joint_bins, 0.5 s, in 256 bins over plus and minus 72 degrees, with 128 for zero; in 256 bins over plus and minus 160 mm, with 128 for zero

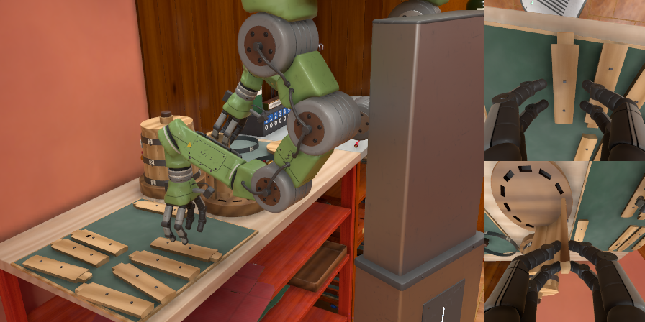R joints -29 -18 73 66 40 -114 -52, 522 56 238, 41 27 -87, -49 87 4, 6, tips 19 -10 146, 18 12 146, -18 12 146, -18 -10 146. L joints 15 -35 57 84 50 -134 -28, 375 277 69, 0 0 -100, -45 89 0, 52, tips 19 34 146, 18 -34 146, -18 -34 146, -18 34 146. Torso joints 826. Base. Camera -606 755 643, 78 -53 -34, -57 -82 -5

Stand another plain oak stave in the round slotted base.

130 132 123 125 129 133 123 0 128 128 128 128 128 128 128 128 128 128 127 129 129 138 117 122 120 141 119 106 128 128 128 128 128 128 128 128 128 128 128 128 128 128 128 128
